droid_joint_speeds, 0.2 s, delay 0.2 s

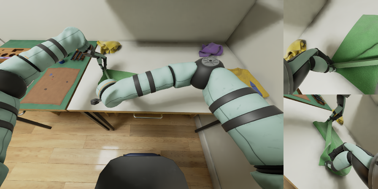R joints 103 17 -84 98 82 -107 138, 481 114 794, 0 0 -100, 100 4 0, 1, tips 14 32 103, 18 46 105, 8 46 104. L joints 86 55 -62 63 118 -83 22, 662 234 814, -34 0 -94, -82 48 30, 0, tips 12 -34 106, 19 -43 106, 3 -42 106. Torso joints 133. Base. Head 0 41. Camera 220 1 1223, 53 0 -84, 0 -100 0

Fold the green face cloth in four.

[0.10, 0.07, 0.07, 0.07, 0.14, -0.06, 0.00, 1.00, 0.000, 0.000, 0.000, 0.000, -0.007, -0.003, 0.000, 0.000, 0.000, 0.00, 0.01, 0.00, 0.02, 0.00, 0.00, 0.01, 1.00, 0.000, 0.000, 0.000, 0.000, 0.000, 0.000, 0.000, 0.000, 0.000, 0.001, 0.000, 0.000, 0.00, 0.00, 0.00]
